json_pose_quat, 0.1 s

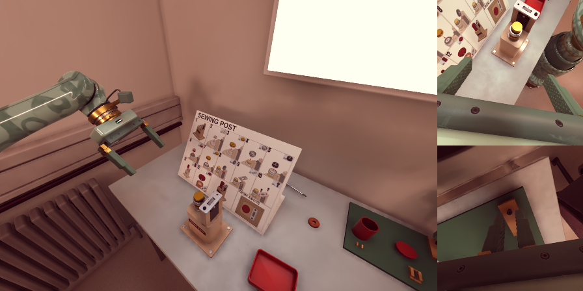R 411 -644 51, 0 0 -100, -73 -68 0, 18. L 504 209 261, -19 -62 -76, -96 29 0, 110. Base. Camera 172 3 543, 81 3 -59, 3 -100 0
{"right": {"position": [0.411, -0.644, 0.051], "rotation": [0.001, 0.916, -0.400, 0.000], "gripper": 0.018}, "left": {"position": [0.504, 0.209, 0.261], "rotation": [0.279, 0.558, -0.754, 0.206], "gripper": 0.110}, "base": [0.000, 0.000, 0.000]}

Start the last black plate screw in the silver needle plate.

{"right": {"position": [0.412, -0.644, 0.039], "rotation": [0.001, 0.917, -0.400, 0.001]}, "left": {"position": [0.505, 0.209, 0.261]}}
